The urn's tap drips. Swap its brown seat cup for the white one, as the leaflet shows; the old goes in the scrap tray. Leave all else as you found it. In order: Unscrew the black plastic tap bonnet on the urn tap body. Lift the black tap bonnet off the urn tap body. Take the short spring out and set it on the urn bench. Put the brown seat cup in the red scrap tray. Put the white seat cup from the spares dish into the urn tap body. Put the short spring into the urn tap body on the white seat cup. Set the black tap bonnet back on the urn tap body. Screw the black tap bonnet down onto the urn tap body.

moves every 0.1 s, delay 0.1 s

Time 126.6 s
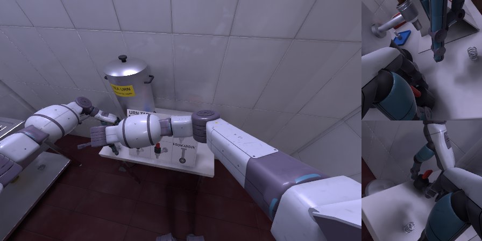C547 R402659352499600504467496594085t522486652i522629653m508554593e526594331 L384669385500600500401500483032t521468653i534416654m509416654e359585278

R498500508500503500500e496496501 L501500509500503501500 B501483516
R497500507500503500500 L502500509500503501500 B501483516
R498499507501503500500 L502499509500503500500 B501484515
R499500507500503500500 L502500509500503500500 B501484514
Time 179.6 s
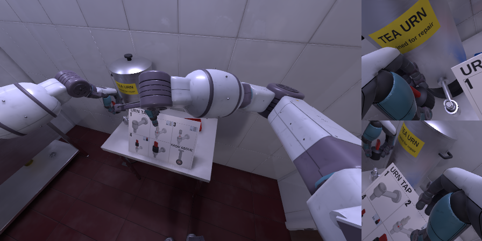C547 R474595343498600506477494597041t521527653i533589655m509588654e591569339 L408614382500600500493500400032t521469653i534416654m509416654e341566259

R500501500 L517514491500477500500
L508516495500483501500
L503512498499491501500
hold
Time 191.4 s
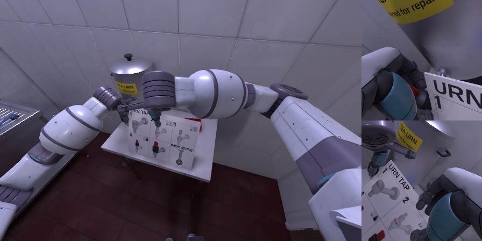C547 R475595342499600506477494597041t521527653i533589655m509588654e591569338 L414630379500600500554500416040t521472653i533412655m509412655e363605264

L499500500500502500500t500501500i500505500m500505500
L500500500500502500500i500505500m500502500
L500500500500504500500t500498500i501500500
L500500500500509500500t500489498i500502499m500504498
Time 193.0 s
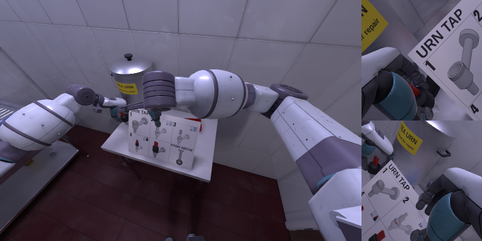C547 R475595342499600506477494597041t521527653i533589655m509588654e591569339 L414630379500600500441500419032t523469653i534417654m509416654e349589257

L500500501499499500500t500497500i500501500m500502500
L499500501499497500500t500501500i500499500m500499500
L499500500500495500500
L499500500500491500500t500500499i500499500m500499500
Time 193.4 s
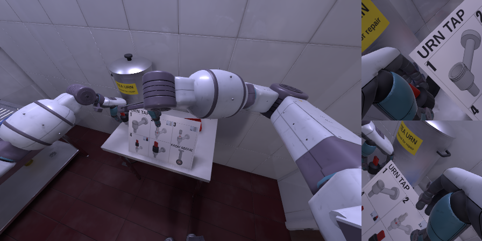C547 R475595342499600506477494597041t521527653i533589655m509588654e591569338 L414630379500600500444500417036t523472653i534416654m509415655e349589256

L500500500500485500500i500499500m500499500
L500500500500473501500t500503500i500496500m500496500e509522494
L501500499500461501500t499506501i499492500m500493500e516533496
L502501499500452501500
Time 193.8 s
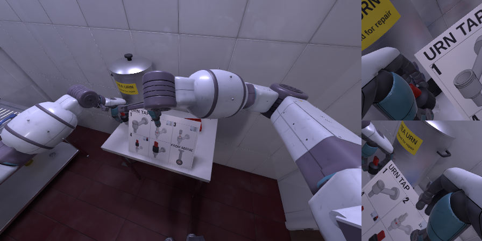C547 R475595342499600506477494597041t521527653i533589655m509588654e591569339 L414630379500600499468499405040t523473653i534413654m509412655e350592255

L501499501501448502500t499502500i500497500
L501499501501450502500
L501500500501458502500
L501500500500470502500
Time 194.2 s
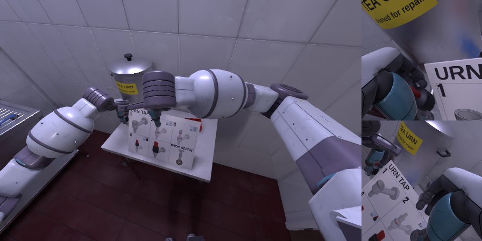C547 R475595342499600506477494597041t521527653i533589655m509588654e591569338 L413630378501600500541499409048t522476653i534408655m509408655e361606260

L501500500500484502500
hold
hold
hold
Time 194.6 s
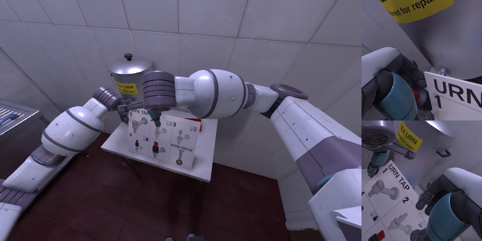C547 R475595342499600506477494597041t521527653i533589655m509588654e591569338 L414630378500600500554500416048t522476653i534408655m509408655e365608263

Lt500498500i500501500m500502500
L500500500500501500500t500495500i500504500m500505500
Lt500495500i500505500m500506500
L500500500500501500500t499495500i500505500m500506500
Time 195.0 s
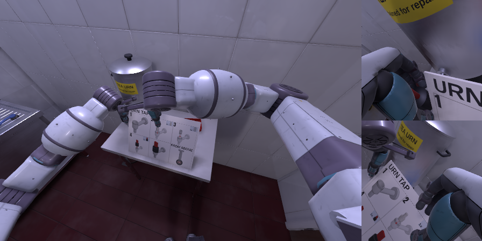C547 R475595342499600506477494597041t521527653i533589655m509588654e591569338 L414630378500600500553500415042t522473653i534411655m509411655e365608263

L500500500500501500500t499496500i500505500m500506500
L500500500500502500500t500501500i500505500m500506500
L500500500499504500500i500505500m500500499
L500500500499509500500t500495499i499501499m500503498
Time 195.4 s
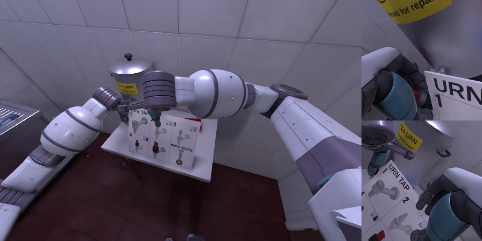C547 R475595342499600506477494597041t521527653i533589655m509588654e591569338 L413630378499600500551500414036t522472653i534416655m509416655e364607263

L500500499500521499500t500486498i499504499m499507498
L500500499500534499500t501480496i499508498m499510497
L500500499500544499500t501484496i499507498m500509497e473475479
L499501500500548499500t501483496i499508498m500510497e471467484
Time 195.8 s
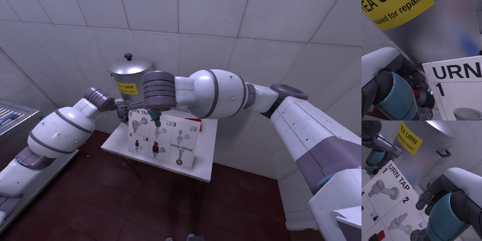C547 R475595342498600506477494597041t521527653i533589655m509588654e591569339 L414630378499600499520499402033t522469653i534417654m509416655e359604259

L499500500500548498500t501481495i499509497m500511496
L499500500499546498500t501480495i499510498
L500500500499543498500t500480495
L500500500500529498500
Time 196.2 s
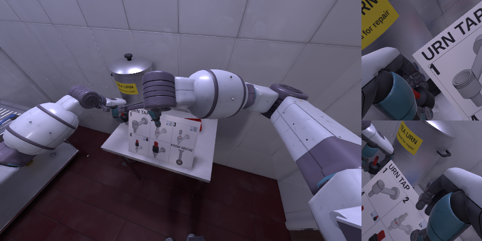C547 R475595342499600506477494597041t521527653i533589655m509588654e591569338 L414630378498600499456499410032t523469653i534417654m509417654e351593255

hold
hold
hold
hold
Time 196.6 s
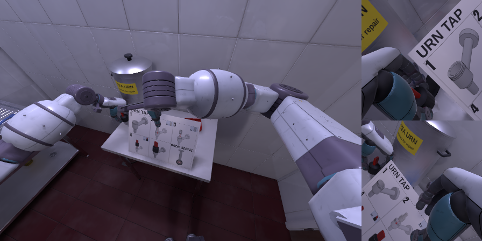C547 R475595342499600506477494597041t521527653i533589655m509588654e591569339 L414630378500600500441500420032t522469653i534417655m509417654e351592256

L500499501t500489498i499505499m500506499
L499499501500498500500t500499500i500501500m500501500
L499499501500496500500t500501500i500499500m500499500
L499500500500495500500
L499500500500491500500i500499500m500499500
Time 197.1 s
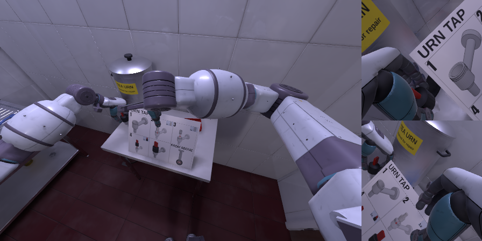C547 R475595342499600506477494597041t521527653i533589655m509588654e591569338 L413630379500600500444500417036t522472654i534416655m509415655e350592256

L499500500500486500500t500500499i500499500m500499500
L500500500500476500500t500504500i500495500m500496500
L500500499500467501500t500507500i499492500m500493500
L501500499500461501500t499505500
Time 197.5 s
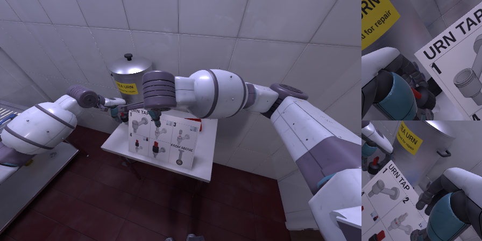C547 R475595342499600506477494597041t521527653i533589655m509588654e591569338 L413630379500600499466500406041t522474653i534412655m509412655e350593255

L501500499500460501500t499501500i499497500
L501500500501460501500
L501500500501461502500
L502500500500464502500
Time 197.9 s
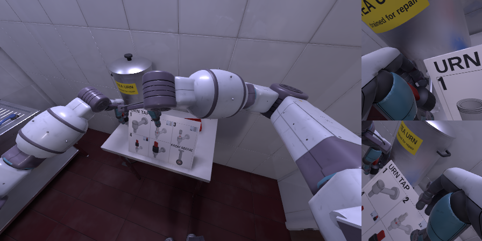C547 R475595342499600506477494597041t521527653i533589655m509588654e591569338 L413630378501600500521500402049t521477653i533407655m509408655e354599257

L502500500500469501500e521513520
L501500500500481501500
hold
hold
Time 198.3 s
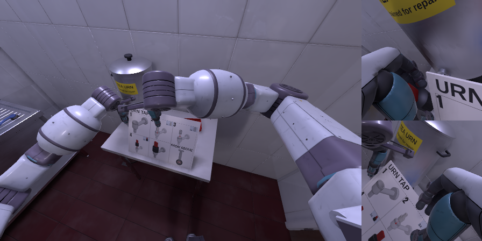C547 R475595343499600506477494597041t521527653i533589655m509588654e591569338 L413630378501600500554500416049t521476653i533407655m509408655e361604263

hold
hold
Lt500496500i500504500m500504500
Lt500494500i500506500m500506500
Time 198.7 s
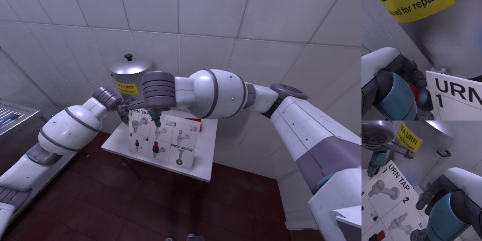C547 R475595343499600506477494597041t521527653i533589655m509588654e591569339 L413630378500600500554500416048t521476653i533407655m509408655e362604264

Li500506500m500506500
L500500500500501500500t500495500i500506500m500506500
L500500500500502500500t500496500i500506500m500506500
L500500500500503500500t500500499i500501500m500501500
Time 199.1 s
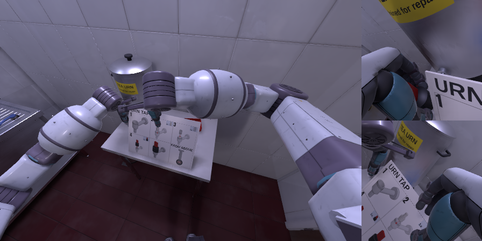C547 R475595343499600506477494597041t521527653i533589655m509588654e591569339 L413630378500600500552500415035t522471654i534415655m509416655e362604264

L500500500500504500500t500492498i500504499m500503498
L500500499500508500500t501484497i499507498m500507497
L500500500499521500500t501479495i499510497m500510496
L500500500499534500500i499510497
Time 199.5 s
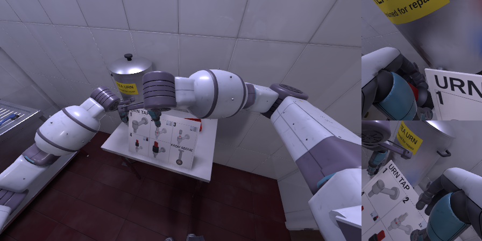C547 R475595342499600506477494597041t521527653i533589655m509588654e591569338 L413630378500600500545500411033t522469653i534416655m509416654e361604262

L499500500500543499500t501479495i499511497m500511496e473473480
L499500500500546498500e473469483
L499500501500546498500
L500500501500544498500
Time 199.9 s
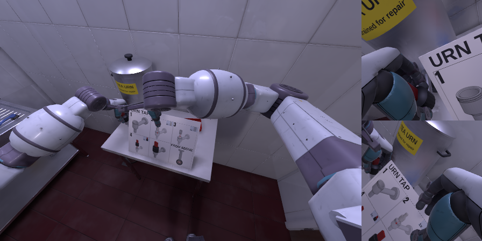C547 R475595342499600506477494597041t521527653i533589655m509588654e591569339 L414631379499600499487499401032t522469653i534416654m509416654e352594256

L500500501500542498500
L500500501500531498500
hold
hold
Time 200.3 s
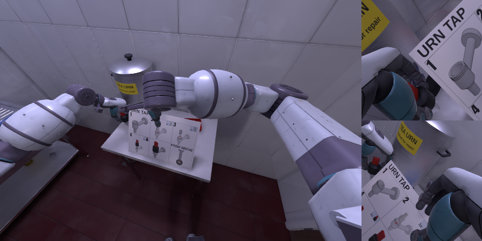C547 R475595342499600506477494597041t521527653i533589655m509588654e591569338 L413631379500600500441500419032t522469653i534416654m509417654e349589257

hold
Lt501486497i499507499m499507498
L500500500500498500500t500497500i500502500m500502500
L501500500500497500500t500501500i500499500m500499500
L501500500500495500500
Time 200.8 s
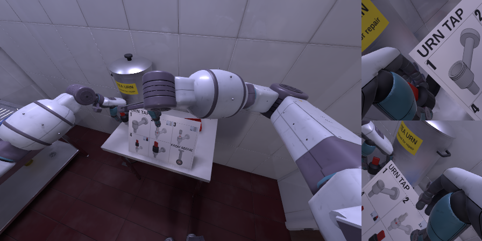C547 R475595342499600506477494597041t521527653i533589655m509588654e591569339 L413630379500600500442500418034t522470653i534416655m509416655e349589257

L501500500500491500500i500499500m500499500
L500500500500485500500t501500500i500499500m500499500
L501500499500473500500t501503500i500496500m500496500e509521494
L501500499500461501500t501506500i500493500m500493500e516532496
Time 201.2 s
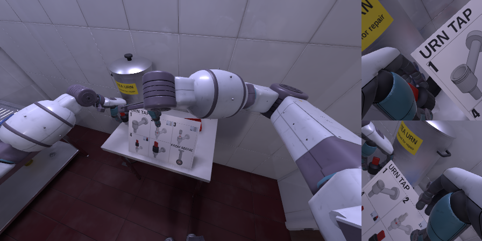C547 R475595342499600506477494597041t521527653i533589655m509588654e591569338 L414631379500600500452500412037t521472653i534415655m509415655e349589256

L501501499500452501500
L500499501501448502500t500502500i499497500
L501499501501449502500
L501500500501457502500
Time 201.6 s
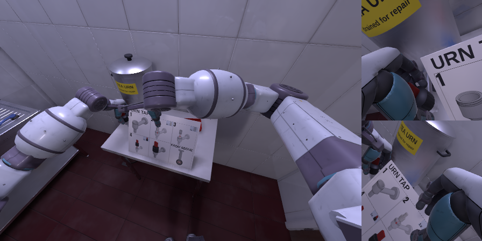C547 R475595342499600506477494597041t521527653i533589655m509588654e591569339 L413631378501600499511499401049t522477653i534408655m509408655e356601257

L500500500500470502500
L500499500500485502500
hold
L500500499500499501500
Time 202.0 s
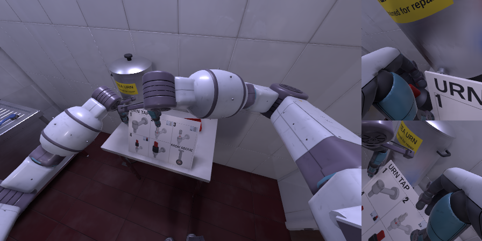C547 R475595342499600506477494597041t521527653i533589655m509588654e591569338 L413630378500600500554500416048t522476653i533408655m509408655e364608263

hold
hold
Lt499497500i500502500m500501500
L500500501499501500500t499494500i500505500m500505500
